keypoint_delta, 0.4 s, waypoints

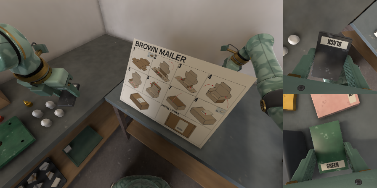R 426 422 465, -30 94 14, 54 4 84, 55. L -270 307 244, 0 97 23, 100 0 0, 54. Base. Head 0 52. Camera 466, 0 78 62, 100 0 0

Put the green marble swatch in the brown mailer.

R501399496500499518495497498 L500499499489501501510501501 B500500500 E500500
